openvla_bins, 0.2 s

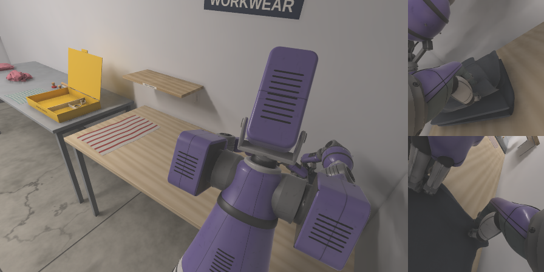R 576 194 1201, 20 76 61, -79 -24 56, 2, tips 20 33 125, 22 51 126, 4 49 127, -13 48 122. L 475 256 1092, 9 88 46, -90 -13 42, 4, tips 14 -38 124, 20 -57 125, 4 -57 125, -13 -55 122. Base. Camera 1639, 7 -84 -53

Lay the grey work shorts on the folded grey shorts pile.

125 129 131 130 127 129 0 128 128 128 128 128 128 128 128 128 128 128 128 126 129 131 129 127 130 0 128 128 128 128 128 128 128 128 128 128 128 128 128 128 128
